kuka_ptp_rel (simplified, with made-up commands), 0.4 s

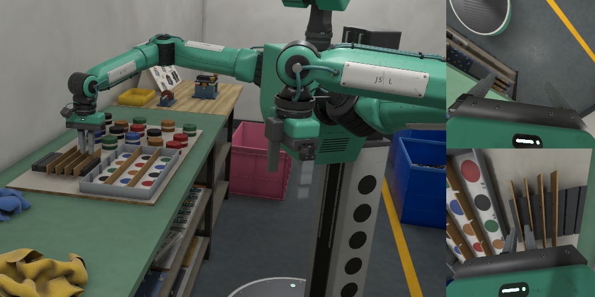R joints 96 41 -107 83 -84 78 -22, 675 -277 78, 0 0 -100, 89 -46 0, 17. L joints 32 108 -16 126 113 -94 30, 357 466 268, 0 0 -100, 0 100 0, 110. Torso joints 572. Base. Camera 726 1153 594, -32 -89 -34, -95 32 5

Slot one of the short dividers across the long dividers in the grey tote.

R: PTP_REL {A1 -1.93, A2 0.11, A3 -0.21, A4 -0.02, A5 -1.00, A6 -2.03, A7 -0.44}
